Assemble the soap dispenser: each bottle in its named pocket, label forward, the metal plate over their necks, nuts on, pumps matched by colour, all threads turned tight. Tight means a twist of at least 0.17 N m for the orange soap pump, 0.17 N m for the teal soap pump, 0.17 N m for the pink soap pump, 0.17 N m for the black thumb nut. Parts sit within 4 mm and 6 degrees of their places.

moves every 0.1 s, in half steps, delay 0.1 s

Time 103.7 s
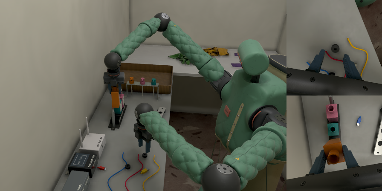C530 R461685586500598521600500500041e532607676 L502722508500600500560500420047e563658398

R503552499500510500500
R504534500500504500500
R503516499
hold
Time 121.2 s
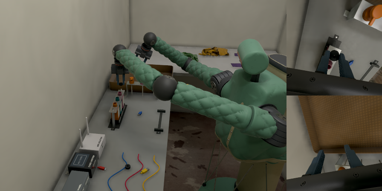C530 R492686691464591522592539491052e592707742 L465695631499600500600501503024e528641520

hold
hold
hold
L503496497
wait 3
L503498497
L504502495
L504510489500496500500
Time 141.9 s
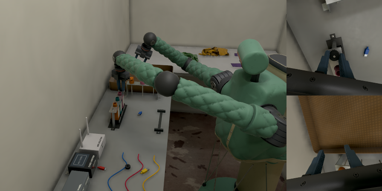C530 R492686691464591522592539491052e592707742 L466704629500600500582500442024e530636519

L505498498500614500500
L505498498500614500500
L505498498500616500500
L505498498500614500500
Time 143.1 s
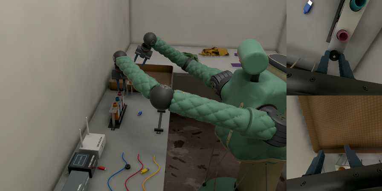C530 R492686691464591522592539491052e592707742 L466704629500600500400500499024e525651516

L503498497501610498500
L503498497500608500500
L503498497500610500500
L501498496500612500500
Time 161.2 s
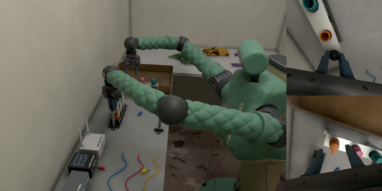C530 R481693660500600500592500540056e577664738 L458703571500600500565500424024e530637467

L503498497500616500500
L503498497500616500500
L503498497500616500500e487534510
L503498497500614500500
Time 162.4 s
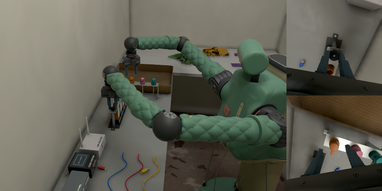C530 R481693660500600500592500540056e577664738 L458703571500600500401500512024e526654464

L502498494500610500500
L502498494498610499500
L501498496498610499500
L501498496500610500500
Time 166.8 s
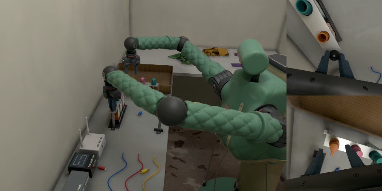C530 R481693661500600500592500540056e577664738 L458703571500600499555500417024e530638466

L503498497501618498500
L503498497501616498500
L503498497500614500500
L503498497500614500500
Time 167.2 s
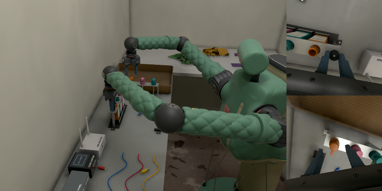C530 R481693660500600500592500540056e577664738 L458703571500600500473500404024e528645465

L503498497500612500500
L504498495500612500500
L504498495500610500500
L504498495498610499500e490526515
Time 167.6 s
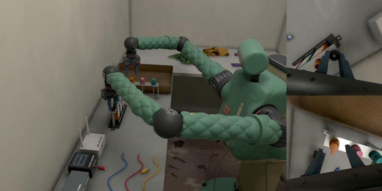C530 R481693661500600500592500540056e577664738 L458703571500600500411500455024e527651464

L504498495498610499500
L504498495500610500500
L502498494498610499500
L502498494498610499500
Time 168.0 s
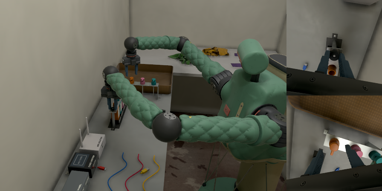C530 R481693660500600500592500540056e577664738 L458703571500600500406500535024e526655463

L501498496500608500500
L501498496498608499500
L501498496498610499500e493518517
L501498496500608500500
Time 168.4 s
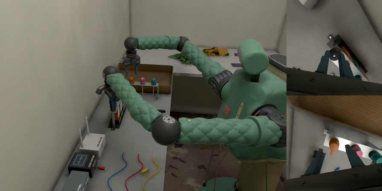C530 R481693660500600500592500540056e577663738 L458703571500600500460500592024e525659463

L501498496500608500500
L501498496498592499500
L501498496500570500500
L501498496500540500500
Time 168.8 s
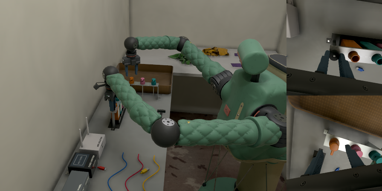C530 R481693660500600500592500540056e577664738 L458703571500600500530500595024e525661463

hold
hold
hold
L503496499500500500500
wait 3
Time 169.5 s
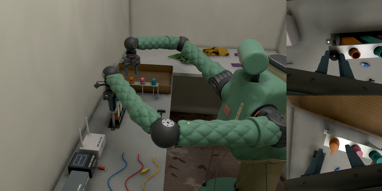C530 R481693660500600500592500540056e577664738 L458703571500600500541500591024e525662463

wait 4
L503498497500474500512
L501498496499446502500
L501498496498420499500
L501498496500402500500
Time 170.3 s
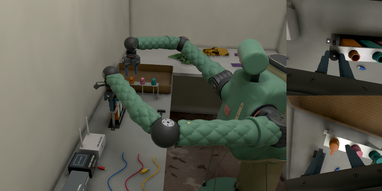C530 R481693660500600500592500540056e577664738 L458703571500600500524500597028e525661463

L503496499500394500500
L503496499500390500500
L503498499500390500500
L503498499499388502500
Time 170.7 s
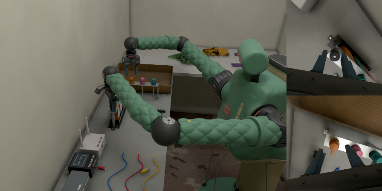C530 R481693660500600500592500540056e577664738 L458703571500600500450500587036e525659463

L503496499499388502500
L504496500500392500500e498488516
L503496499500392500500
L503496499500392500500
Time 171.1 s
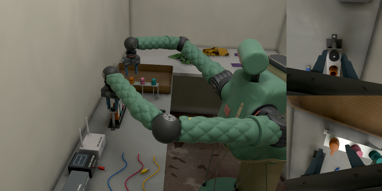C530 R481693660500600500592500540056e577664738 L458704571500600499403500523036e526656464

L503498499502390501500
L503496499501388503500
L503496497499390502500
L503496499500390500500e501480518
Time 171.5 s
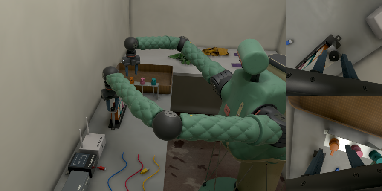C530 R481693660500600500592500540056e577664738 L458704571500600500416500445036e526652464

L503498499500390500500
L503494499500388500500
L503496499500386500500
L501496496500386500500
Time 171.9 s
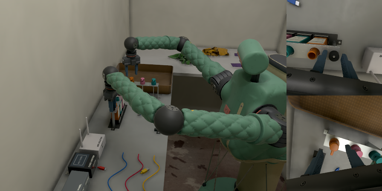C530 R481693660500600500592500540056e577664738 L458704571500600500483500401036e528646465

L503498497500386500500
L503496499499384502500
L503496499499386502500
L503496499500386500500
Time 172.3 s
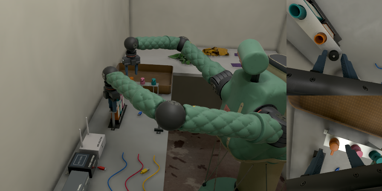C530 R481693660500600500592500540056e577664738 L458704571500600500554500416036e529641466

L503496499500386500500
L503496499500394500500
L503496499500414500500
L503496497500446500464
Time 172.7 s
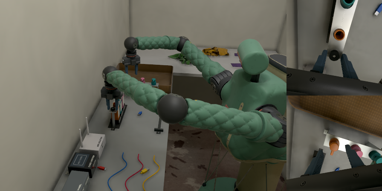C530 R481693660500600500592500540056e577664738 L458704571500600500600500494036e531635467

L503496499500498500500
L503498499500548500500
L503498499502584501500e487530506
L503498499502606501500
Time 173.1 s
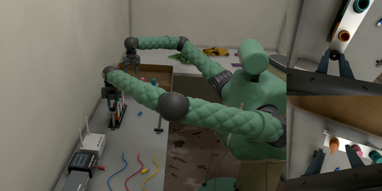C530 R481693660500600500592500540056e577664738 L458703571501600499600499501024e531634468

L503498499500614500500
L503498499500616500500
L504498500500616500500
L504498500502616501500
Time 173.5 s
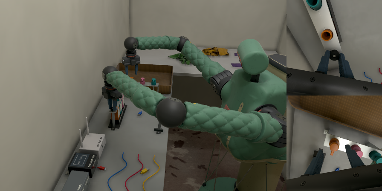C530 R481693660500600500592500540056e577664738 L457703571500600499570499428024e529640466

L505498498500614500500
L505498498500614500500
L505498498501614498500
L505498498501612498500
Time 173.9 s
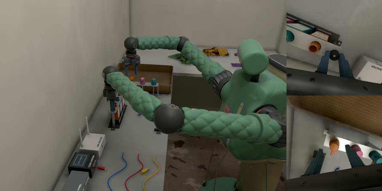C530 R481693661500600500592500540056e577664738 L457704571500600499492499400024e528646465

L506498496501612498500
L506498496501610498500
L504498495501612498500
L504498495501610498500e490526513
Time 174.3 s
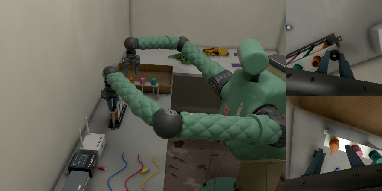C530 R481693661500600500592500540056e577664738 L457704571499600500429499430024e526652464

L504498495499610497500
L504498495499608497500
L502498494499610497500
L502498494498608499500
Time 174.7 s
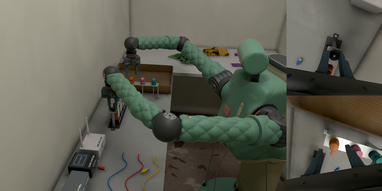C530 R481693660500600500592500540056e577664738 L458704571499600500401499515024e526655463

L502498494498612499500
L502498494498612499500
L500498494498608499500
L500498496498610499500
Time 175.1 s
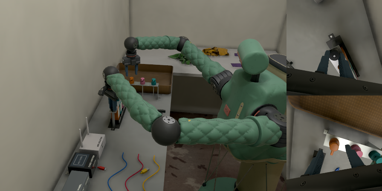C530 R481693660500600500592500540056e577664738 L458704571500600500442499582024e525659463

L500498496498608499500
L500498496498600499500
L500498496498582499500
L500498496497546501512
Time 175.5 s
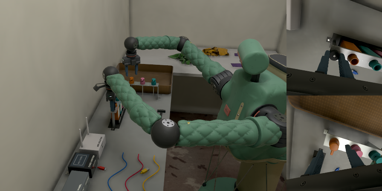C530 R481693660500600500592500540056e577664738 L458704571500600501508499600024e524662463

L501498498497492501500
L501498498498444499500
L501498498497414501500e498492516
L501496496499396502500
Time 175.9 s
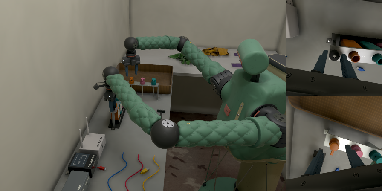C530 R481693660500600500592500540056e577664738 L458704571500600500525500597034e524663464

L503494497499390502500
L503496497500392500500
L503498499500390500500e499490514
L503498499500388500500
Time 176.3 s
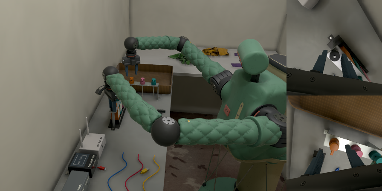C530 R481693660500600500592500540056e577664738 L458704571500600500444500583036e525659464

L503494499500388500500
L503496499500388500500
L503496499499390502500
L503496499499392502500
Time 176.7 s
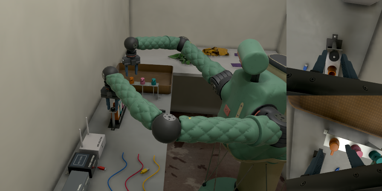C530 R481693660500600500592500540056e577664738 L458704571501600500401501514036e526656464

L503496499502392501500
L503496499502392501500e502484512
L503496497500390500500
L503496499500390500500
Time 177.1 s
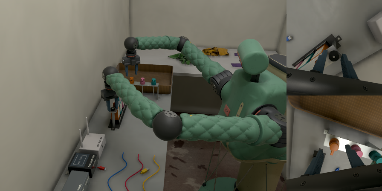C530 R481693660500600500592500540056e577664738 L458704571500600500415500447036e527652464

L503496499499390502500
L503498499499388502500
L503498499500388500500
L503496499500386500500
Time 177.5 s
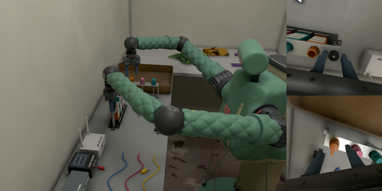C530 R481693660500600500592500540056e577664738 L458704571500600500491500400036e528647464

L503496499500386500500
L503496499500384500500
L503496497500384500500
L503496497500386500500
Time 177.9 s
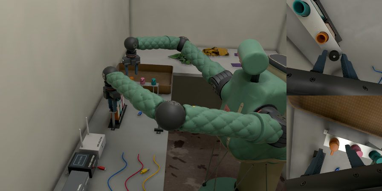C530 R481693660500600500592500540056e577664738 L458704571500600500569500427036e529641466

L503496499500386500500
L503496499499400502500e503476525
L503498499499422502500
L503496499500450500500
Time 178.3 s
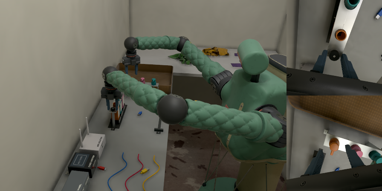C530 R481693660500600500592500540056e577664738 L458704571500600500600500499036e531635467

L503496499500478500500
L501496498500496500500
hold
L503498499500500500464
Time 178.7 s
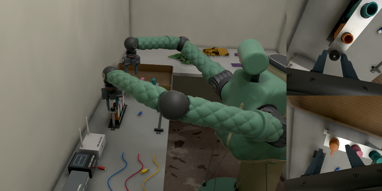C530 R481693660500600500592500540056e577664738 L458704571500600499597500522036e532632468

L505498498500516500500
L503496497500540500500
L503496499502570501500
L503496499502596501500
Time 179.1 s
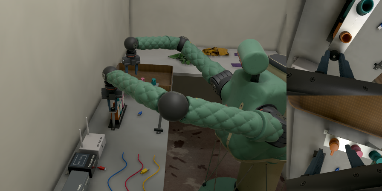C530 R481693660500600500592500540056e577664738 L458704571500600499599500514024e531634468

L503496499500610500500
L503496497500614500500
L503496497500616500500
L503496497500614500500
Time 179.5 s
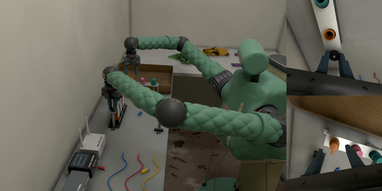C530 R481693660500600500592500540056e577664738 L458704571500600500578500437024e529640466

L503496497500614500500
L503496497500614500500
L503496497500614500500
L503496497500612500500
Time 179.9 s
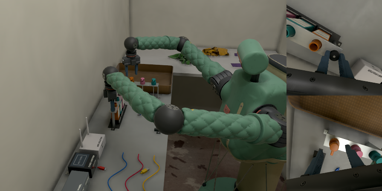C530 R481693660500600500592500540056e577664738 L458704571500600500504500400024e528647464

L503496497500610500500e490524513
L503496497500608500500
L503496497498610499500
L504496495498612499500
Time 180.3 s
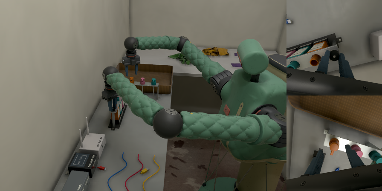C530 R481693660500600500592500540056e577664738 L458704571500600500430500428024e527651464

L504496495498610499500
L504496495498610499500
L504496495498610499500
L502496494498608499500
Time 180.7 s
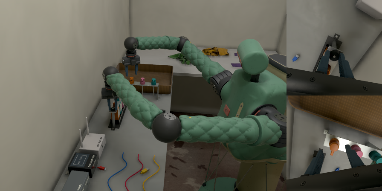C530 R481693661500600500592500540056e577664738 L458704571500600500400500502024e526656463

L501496496498612499500
L501496496498610499500
L501496496498610499500
L501496496500610500500
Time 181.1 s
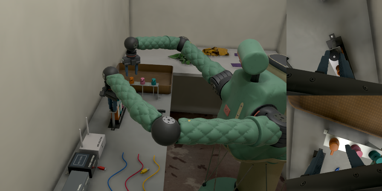C530 R481693660500600500592500540056e577664738 L458704571500600500433500574024e525659463

L501496496500608500500
L501496496500608500500
L501496496499592502500
L501496496499572502512
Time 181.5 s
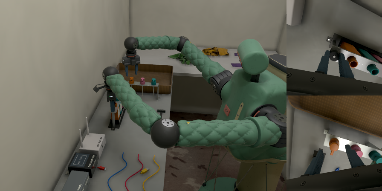C530 R481693660500600500592500540056e577664738 L458704571500600500497500600024e524663463

L501496496500526500500
L501496496499476502500e497498514
L501496496499434502500
L503498499500408500500
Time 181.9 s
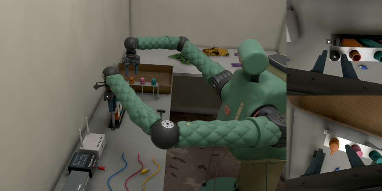C530 R481693660500600500592500540056e577664738 L458704571500600500528500596036e524663463

L502498501500398500500
L502496501500396500500
L504496500500394500500e499488514
L503496497500394500500
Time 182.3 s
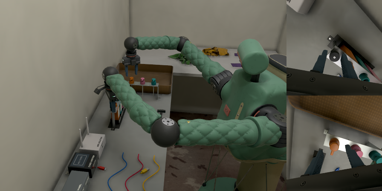C530 R481693660500600500592500540056e577664738 L458704571500600500467500594036e525661464

L503496499499394502500
L503496499499394502500
L503496499500394500500
L503496499502396501500
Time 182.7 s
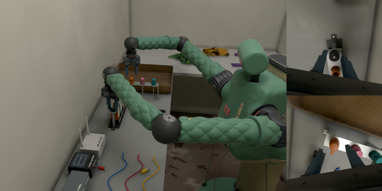C530 R481693660500600500592500540056e577664738 L458704571500600499406500535036e525657464

L503498499502412501500
L503496497500434500464
L503496499500480500500
L503496499500526500500
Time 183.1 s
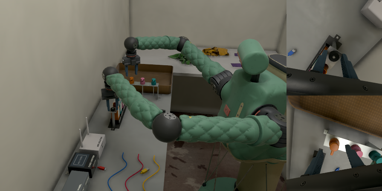C530 R481693660500600500592500540056e577664738 L458704571500600500404500471036e526654464

L503498499500566500500
L503498499500592500500
L503498499500604500500
L503498499500606500500
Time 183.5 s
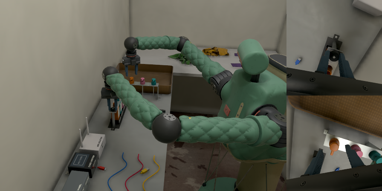C530 R481693660500600500592500540056e577664738 L458704571500600500401500510024e526656464

L503498499500604500500
L504498500500606500500
L504498500500606500500e495514513
L505498498500606500500
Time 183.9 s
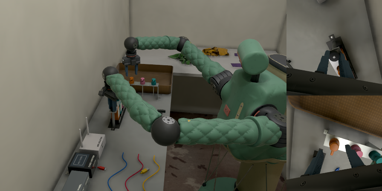C530 R481693660500600500592500540056e577664738 L458704571500600499430500571024e525660464

L505498498501606498500
L503496499500496500500
hold
hold
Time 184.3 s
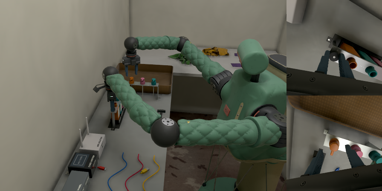C530 R481693661500600500592500540056e577664738 L458704571500600500491500600024e525661464

hold
hold
L503496497500506500500
L505496498502514501500
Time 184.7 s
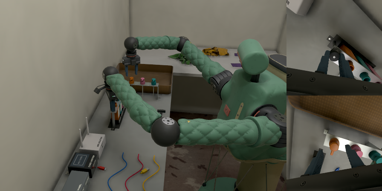C530 R481693660500600500592500540056e577664738 L458704571500600500470500596024e525660464

L505496498502526501500
L505496498500534500500
L505496498500534500500
L505496498500526500500
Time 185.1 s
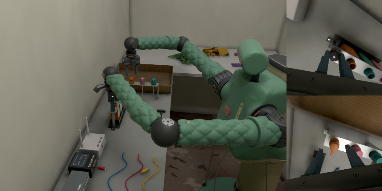C530 R481693660500600500592500540056e577664738 L458704571500600500487500599024e525661463

L505496498500516500500
hold
hold
L503496499500500500500
hold
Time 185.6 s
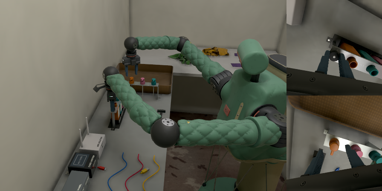C530 R481693660500600500592500540056e577664738 L458704571499600500495500600024e525661463

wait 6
L503496499500500500513
hold
hold
hold
hold
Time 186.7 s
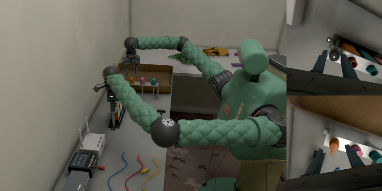C530 R481693660500600500592500540056e577664738 L458704571500600500495500600036e525661464

R503498499
R503500499 L503492497500502500500
R503510499 L506478496500504500500
R503522499500498500500 L506460496
R504534500 L513450477501500503500
